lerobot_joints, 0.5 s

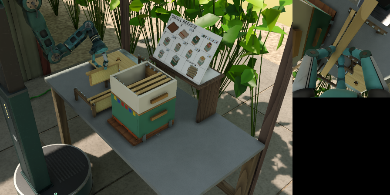R joints 3 6 113 -56 -106 -116, 393 -141 282, -1 -23 -97, 2 97 -23, 18, tips 0 -26 153, 11 6 148, -11 6 149. Torso joints 832. Base. Camera -522 -1620 1360, 52 61 -61, 77 -64 1
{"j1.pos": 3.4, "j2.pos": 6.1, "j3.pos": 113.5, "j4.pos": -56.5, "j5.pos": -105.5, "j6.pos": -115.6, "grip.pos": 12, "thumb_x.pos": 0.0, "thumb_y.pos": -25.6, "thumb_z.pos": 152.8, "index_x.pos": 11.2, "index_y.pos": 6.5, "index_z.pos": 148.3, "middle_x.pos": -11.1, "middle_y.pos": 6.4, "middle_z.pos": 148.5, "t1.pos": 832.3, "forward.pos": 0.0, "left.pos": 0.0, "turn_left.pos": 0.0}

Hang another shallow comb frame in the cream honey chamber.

{"j1.pos": 14.5, "j2.pos": 19.5, "j3.pos": 118.4, "j4.pos": -56.4, "j5.pos": -108.0, "j6.pos": -136.9, "grip.pos": 2, "thumb_x.pos": 0.0, "thumb_y.pos": -2.3, "thumb_z.pos": 141.7, "index_x.pos": -4.7, "index_y.pos": -2.4, "index_z.pos": 137.3, "middle_x.pos": 6.1, "middle_y.pos": -3.3, "middle_z.pos": 136.5, "t1.pos": 832.4, "forward.pos": 0.2, "left.pos": 0.0, "turn_left.pos": 0.0}
